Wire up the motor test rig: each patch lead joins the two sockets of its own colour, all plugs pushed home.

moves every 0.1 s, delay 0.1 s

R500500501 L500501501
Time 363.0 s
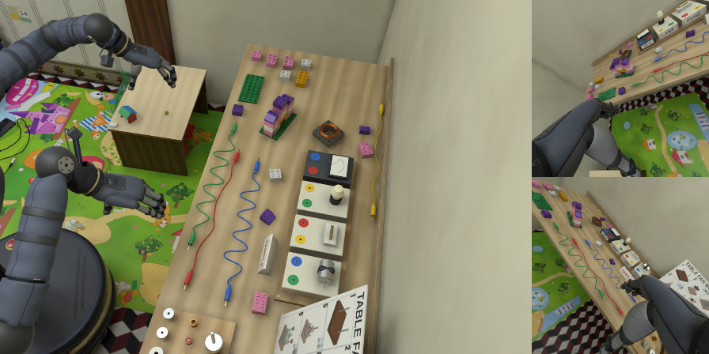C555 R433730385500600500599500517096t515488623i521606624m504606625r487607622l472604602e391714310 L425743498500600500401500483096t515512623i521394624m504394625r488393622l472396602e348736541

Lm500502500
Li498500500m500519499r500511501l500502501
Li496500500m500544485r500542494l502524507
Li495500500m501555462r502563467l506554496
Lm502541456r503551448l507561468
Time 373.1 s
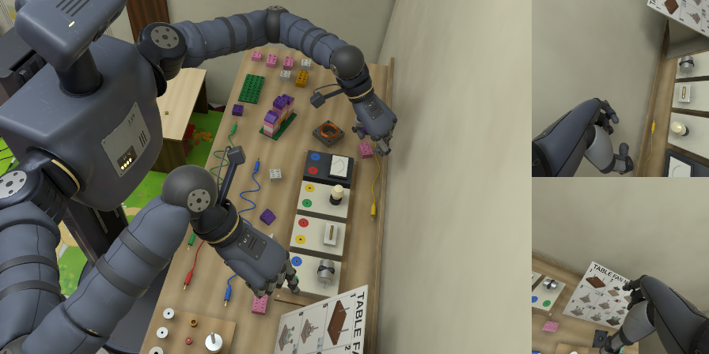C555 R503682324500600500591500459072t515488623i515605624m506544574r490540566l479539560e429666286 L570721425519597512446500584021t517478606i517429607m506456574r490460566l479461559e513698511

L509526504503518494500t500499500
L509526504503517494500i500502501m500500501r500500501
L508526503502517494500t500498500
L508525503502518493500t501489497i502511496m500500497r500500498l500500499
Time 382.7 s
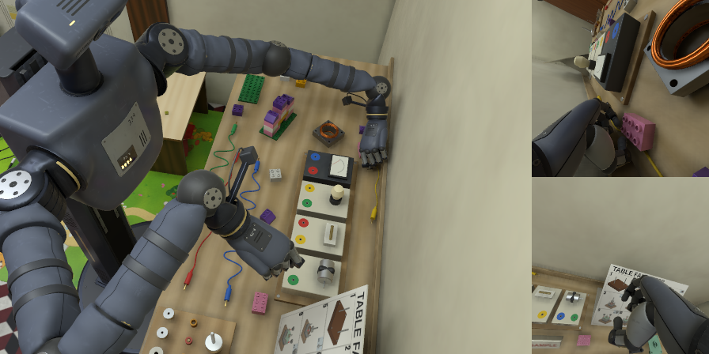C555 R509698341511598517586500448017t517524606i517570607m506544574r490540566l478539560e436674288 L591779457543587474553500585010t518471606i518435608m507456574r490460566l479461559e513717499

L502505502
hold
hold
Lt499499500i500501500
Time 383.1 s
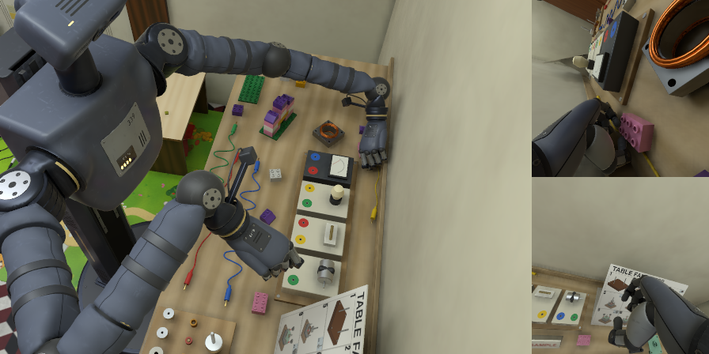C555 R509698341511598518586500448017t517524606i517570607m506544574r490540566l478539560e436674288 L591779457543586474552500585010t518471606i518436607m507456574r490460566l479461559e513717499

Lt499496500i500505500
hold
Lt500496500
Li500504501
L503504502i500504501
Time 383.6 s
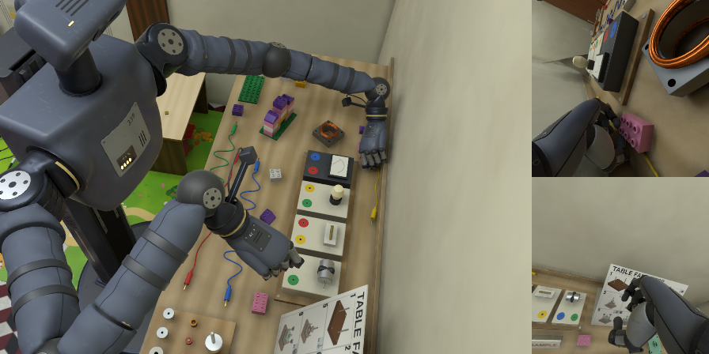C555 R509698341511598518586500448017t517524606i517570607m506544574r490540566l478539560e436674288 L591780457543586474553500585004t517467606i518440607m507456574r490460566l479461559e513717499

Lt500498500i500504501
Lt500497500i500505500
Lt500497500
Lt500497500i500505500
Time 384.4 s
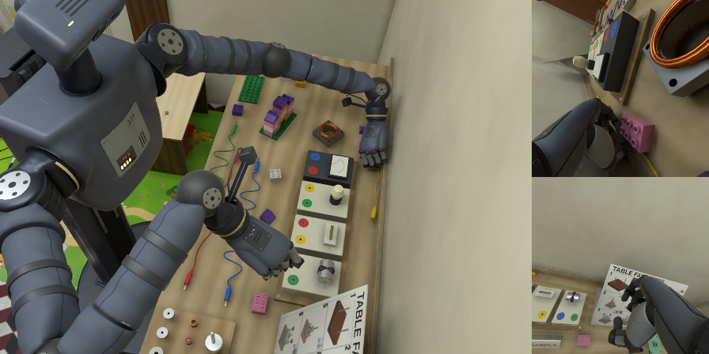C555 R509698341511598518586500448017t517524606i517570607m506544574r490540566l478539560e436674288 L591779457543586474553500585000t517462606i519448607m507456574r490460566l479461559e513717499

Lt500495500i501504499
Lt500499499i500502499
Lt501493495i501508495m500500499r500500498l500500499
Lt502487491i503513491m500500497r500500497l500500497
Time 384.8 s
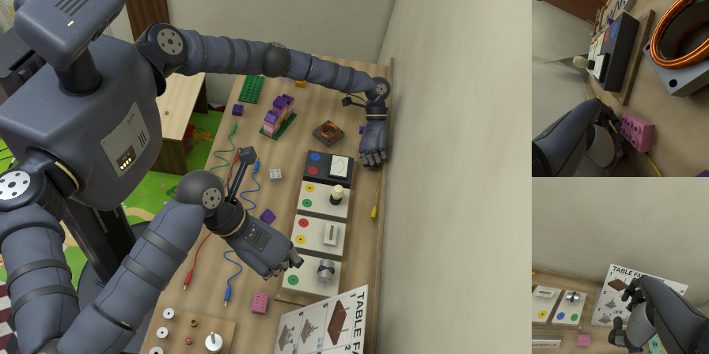C555 R509698341511598518586500448017t517524606i517570607m506544574r490540566l478539560e436674288 L591779457543586474553500585000t517460607i519448608m507456574r490460566l479461559e513717499

Lt502484489i502515489
Lm500500497r500500497l501500498
Lm500500497r500500497l501499498
Lm500500497l501499498
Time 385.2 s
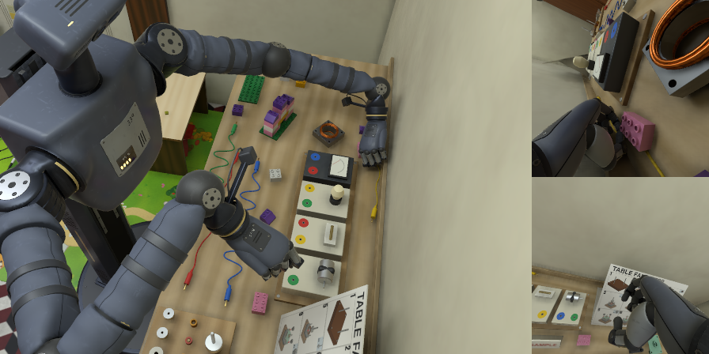C555 R509698341511598518586500448017t517524606i517570607m506544574r490540566l478539560e436674288 L591779457543587474553500585000t517460606i520449608m507456570r490460563l479460556e513717499

Lm500500497r500500497l500500498
Lm500500497l500500498
L503503502m500500497r500499497l500500498
L503500502m500500497l500499498
L503496502m500500497r500499498
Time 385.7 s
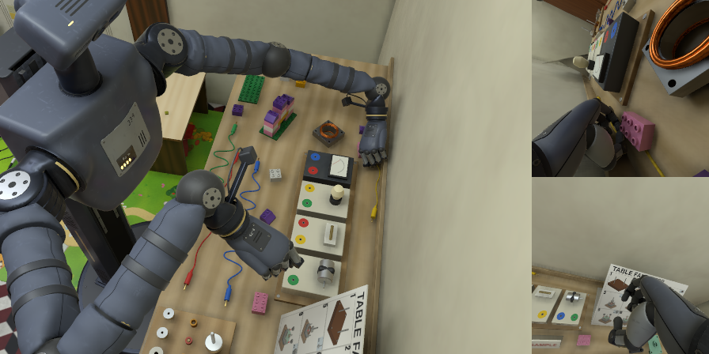C555 R509698341511598518586500448017t517524606i517570607m506544574r490540566l478539560e436674288 L591779457543587474553500585000t517460606i519449608m507456566r490460559l479460553e513717499

L503492501t502487492i502512492m500499498r500499498l500499499
L502489501t502491495i502508495m500499498l500499499
L501487501t501492496i501507496r499499499
L500485502r499499499
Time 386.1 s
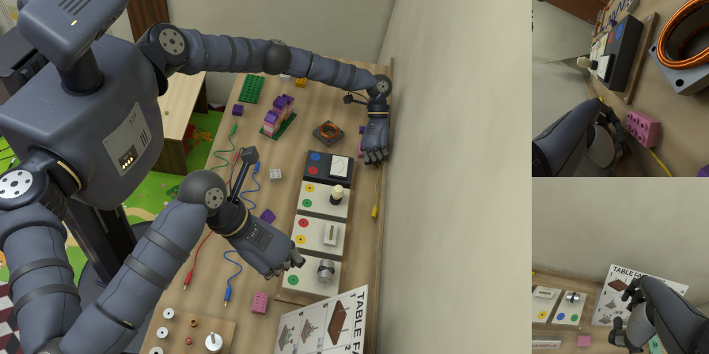C555 R509698341510598517586500448017t517524606i517570607m506544574r490540566l478539560e436675288 L591775457542587474553500585000t517460607i519449608m507455562r490459556l478458551e513716502

L500485501r499498499
L501490501
hold
L502501502
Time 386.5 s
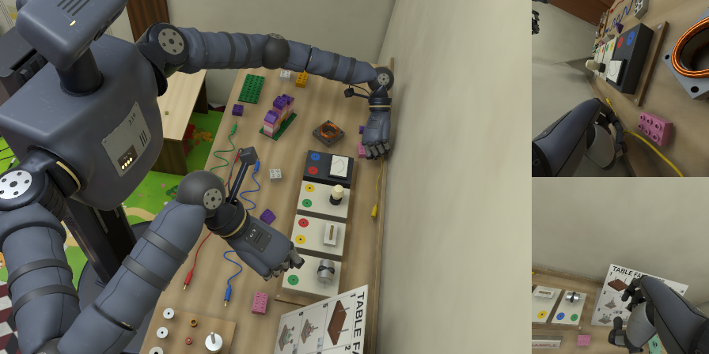C555 R509698341511598518586500448017t517524606i517570607m506544574r490540566l478539560e436675288 L591770457543587474553500585000t517460607i519449608m507455562r490457556l478458551e512714504

Lm500500501
hold
hold
hold
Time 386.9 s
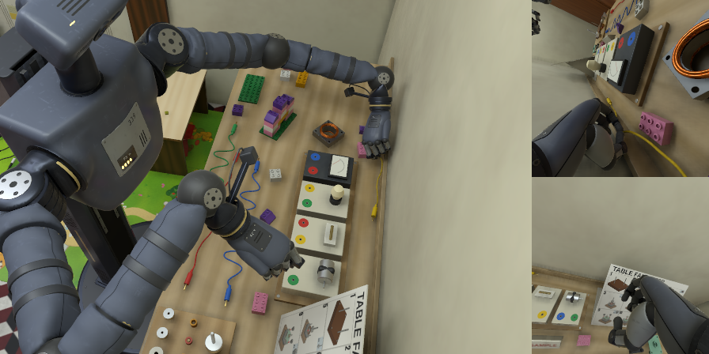C555 R509698341511598518586500448017t517524606i517570607m506544574r490540566l478539560e436674288 L591770457543587474553500585000t517460607i519449608m507455563r490457556l478458551e512714504

L502503502
hold
hold
hold
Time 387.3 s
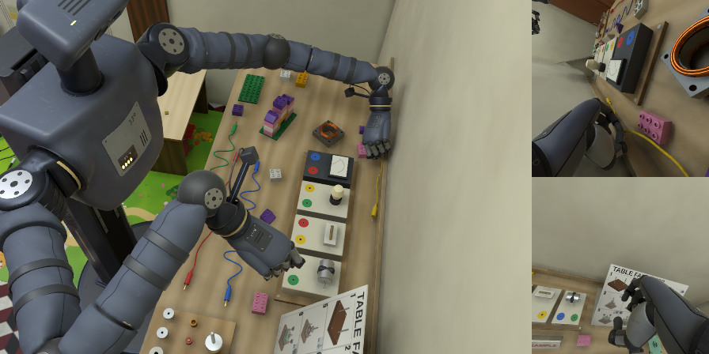C555 R509698341511598518586500448017t517524606i517570607m506544574r490540566l478539560e436675288 L591770457543587474553500585000t517460607i519449608m507455563r490457556l478458551e512714503

hold
R500502504 L502498502
R501503506 L502492503
R501505509501500499500 L502483503
R501506512503500498500 L501475503e498486514
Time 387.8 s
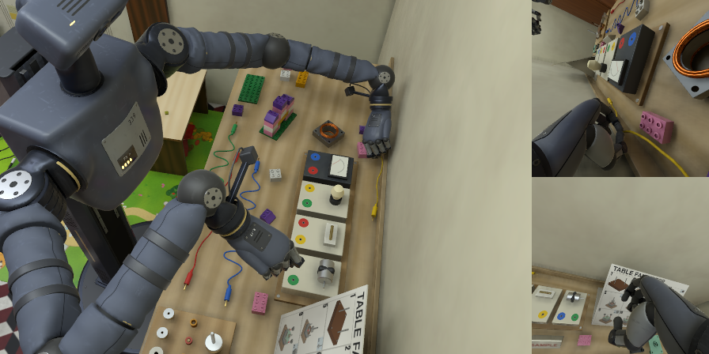C555 R509699342511598518586500448017t517524606i517570607m506544574r490540566l478539560e437675288 L591767457543587474553500585000t517460607i519449608m507455563r490457556l478458551e512713505

R501508515503499498500 L501468504e498483515
R502509516503499498500 L500464505e498483514
R502509517504499498500 L500461504
R502509517504499497500 L500461504
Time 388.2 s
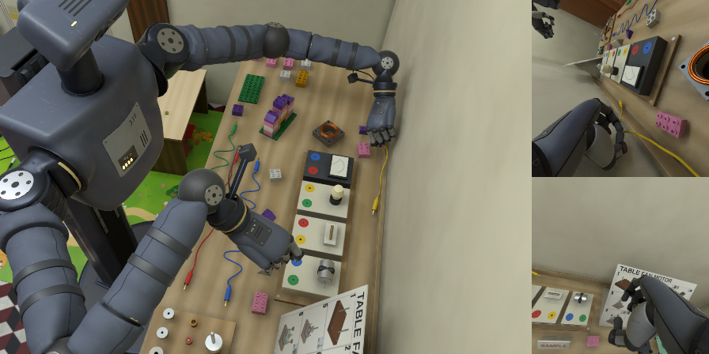C555 R510701347513597522586500449017t517524606i517570607m506544574r490540566l478539560e438677289 L591755458543587474553500585000t517460607i519449608m507455563r490457556l478458551e512708509

R501509517504499497500 L500462504
R502510517504500497500 L501462505500499501500
R502510518504500498500 L501461504501495503500
R502510518504499498500 L501461504503490506500
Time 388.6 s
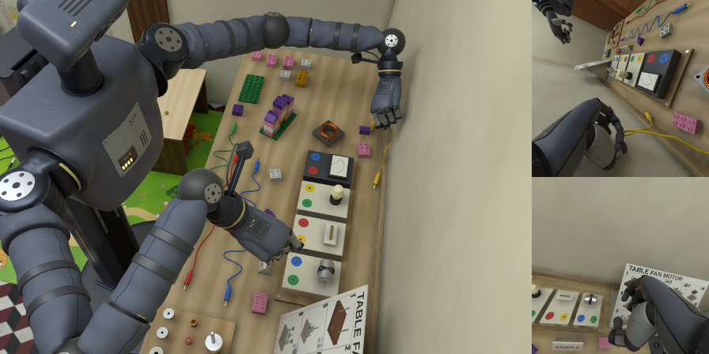C555 R510705354516595528586500450017t517524606i517570607m506544574r490540566l478539560e440680290 L591738460542587474552500585000t517460607i519449608m507455563r490457556l478458551e512702511

R502509517504499497500 L499462503504487508500
R502509516505499497500 L497464501504485509500e503480502
R501508516505499497500 L494466499504485510500
R501508515504500497500 L490468496504485510500
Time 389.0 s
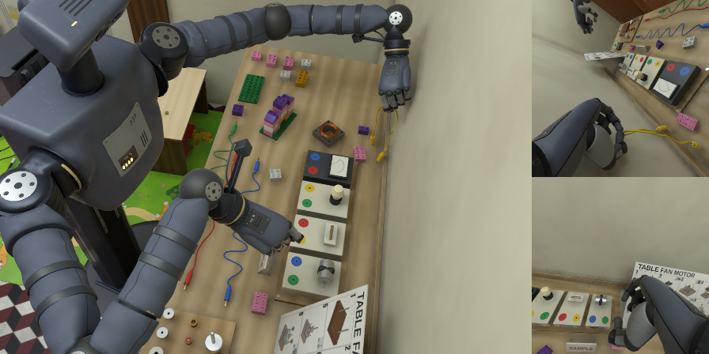C555 R511709361519592534587500451017t517524606i517570607m506544574r490540566l478539560e443684291 L590722461536592486536500593000t517460607i519449608m507455563r490457556l478458551e513695512

R501508515504500497500 L486471493503484510500
R501508515504499498500 L484475491502484510500
R501508515503499498500 L481481489501485511500
R502508514503499498500e492507496 L478486487501485511500
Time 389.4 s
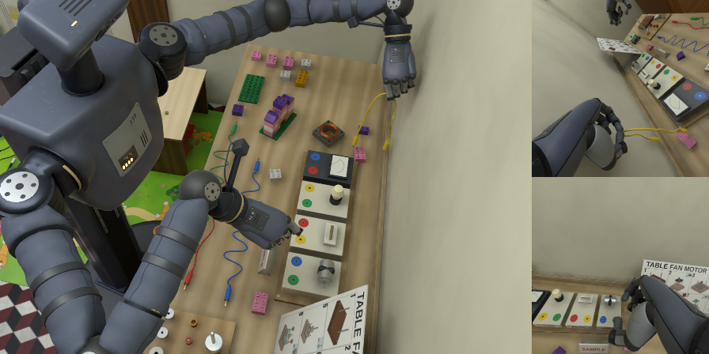C555 R512712367522589540588500452017t517524606i517570607m506544574r490540566l478539560e445689293 L584708457522597497511500599000t517460607i519449608m507455563r490457556l478458551e513689513

R502508514504499498500e491507496 L477490486501485511500
R502507514504500498500 L477493485500484511500t502491495i502508495
R501508514504500498500 L476496484499484511500t502492495
R501508514503499498500 L476499484498485511500t502491495
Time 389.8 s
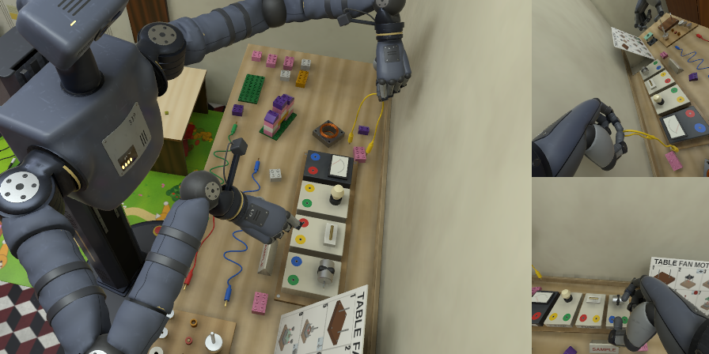C555 R513715373525586545588500452017t517524606i517570607m506544574r490540566l478539560e447692294 L573704450507600501489499599000t517460607i519449608m507455563r490457556l478458551e511688516

R502507514503499498500 L475500484497485511500t502490494i502510494
R502508514504500498500 L475500484497484511500t502488492i502511492
R502508514504500497500 L475499484497484510500t502492495i502508495
R501508514503499497500 L475500484496485510500
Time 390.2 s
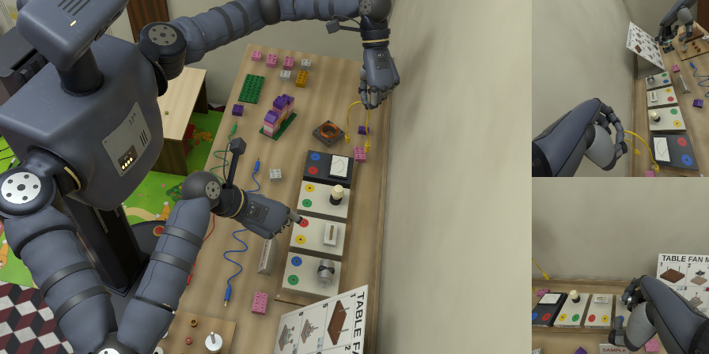C555 R513718377526583550588500453017t517524606i517570607m506544574r490540566l478539560e449695296 L564703443493600498469500595000t517460607i519449608m507455563r490457556l478458551e509688518

R501508514503499498500 L473500483495485510500
R501508515503500498500 L473500483495485510500
R502508516504500498500 L473500483494484510500
R502509516504499498500 L472500482494484509500e499496501
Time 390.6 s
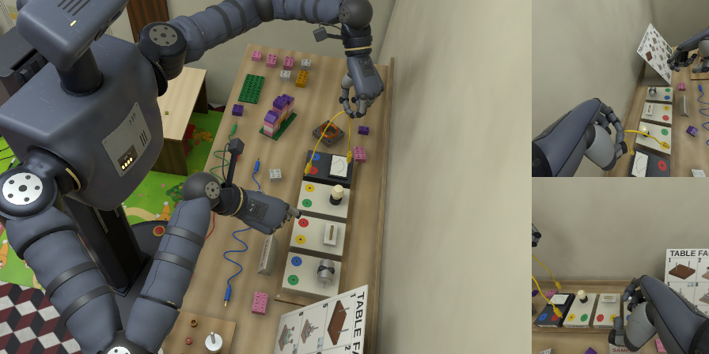C555 R514721384529579554589500454017t517524606i517570607m506544574r490540566l478539560e451702299 L551703433480597487446500584000t517460607i519449608m507455563r490457556l478458551e505688522

R502509515503499498500 L472500482494486508500e500496500
R502508514503500498500e494507497 L473500482494487508500e500497498
R502507513503500499500 L477501485494489507500
R502506511502500499500 L480500488495491505500
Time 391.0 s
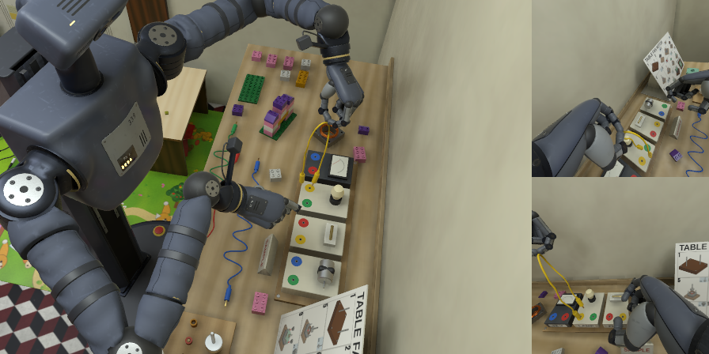C555 R514724390530575559589500454017t517524606i517570607m506544574r490540566l478539560e453705302 L539702424473593474430500571000t517460607i519449608m507455563r490457556l478458551e502687525

R502506510502500499500 L484501490497495503500
R502505508 L488501493499498501500
R502504505 L492501495
R501503503 L496501498
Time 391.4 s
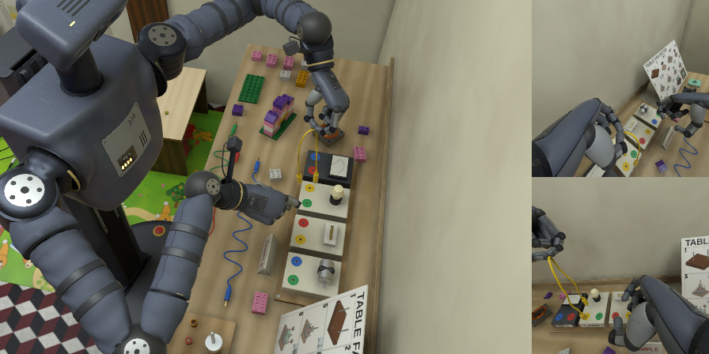C555 R515726393531573561589500455017t517524606i517570607m506544574r490540566l478539560e454707304 L533702419472591469425500567000t517460607i519449608m507455563r490457556l478458551e503687525

L498501500
R500501502500499499500
hold
R501501501500500500500
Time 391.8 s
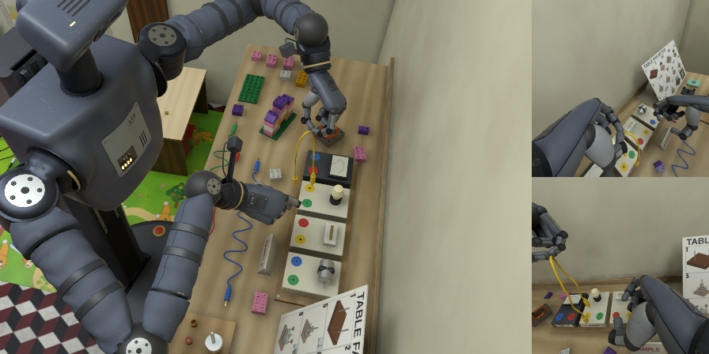C555 R515726394531573561589499455017t517524606i517570607m506544574r490540566l478539560e454708304 L532701418472591469426500567000t517460607i519449608m507455563r490457556l478458551e503687525

hold
hold
hold
hold
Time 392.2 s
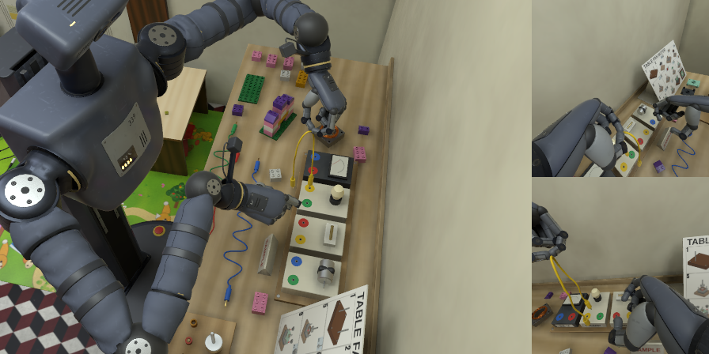C555 R515726393531573561589500455017t517524606i517570607m506544574r490540566l478539560e454708304 L532701418472591469426500567000t517460607i519449608m507455563r490457556l478458551e503687525

hold
hold
hold
hold
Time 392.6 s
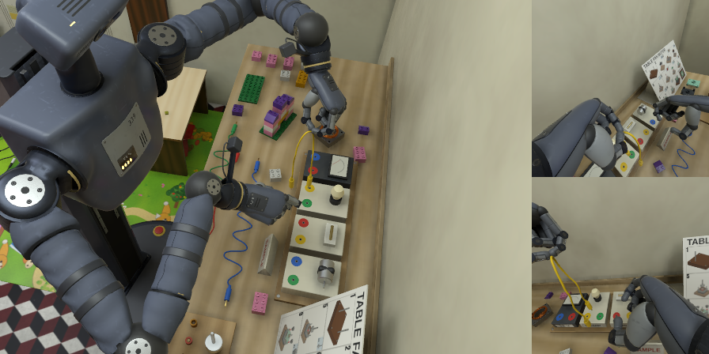C555 R515726393531573561589500455017t517524606i517570607m506544574r490540566l478539560e454708304 L532701418472591469426500567000t517460607i519449608m507455563r490457556l478458551e503687524

hold
hold
hold
hold
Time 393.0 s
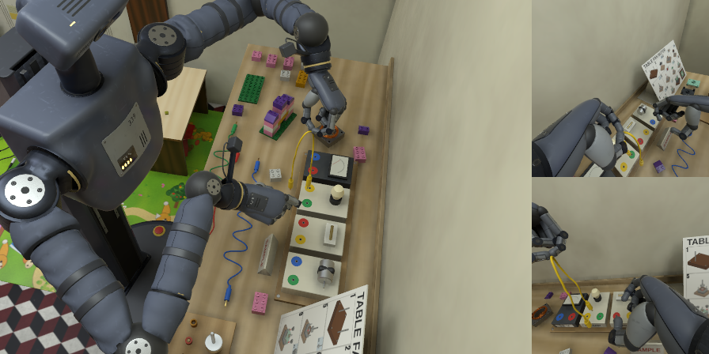C555 R515726393531573561589500455017t517524606i517570607m506544574r490540566l478539560e454708304 L532701418472591469426500567000t517460607i519449608m507455563r490457556l478458551e503687524

R503508510501502500500
R506517519501504499500
R508525526502505499500
R510529530502506498500e505525520
